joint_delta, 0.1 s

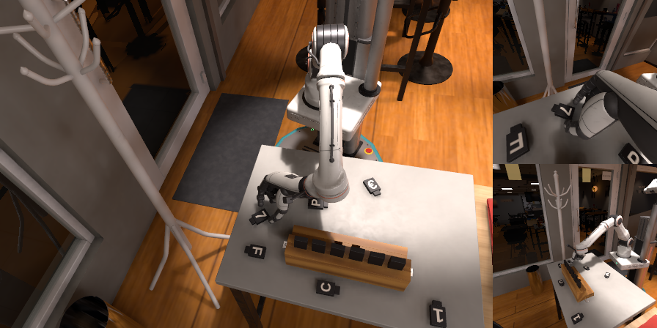R joints -28 37 81 -73 104 135, 671 111 876, 41 -23 -88, -47 -88 1, 28, tips 21 32 176, 21 101 178, 9 62 105, -14 57 93, -30 56 84. Torso joints 408. Base. Camera 1116 496 1900, -44 -42 -79, -56 82 -13

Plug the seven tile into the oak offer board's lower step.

R500503502502494505494t500504500i499497500m500500500r500500500l500500500 B500500500
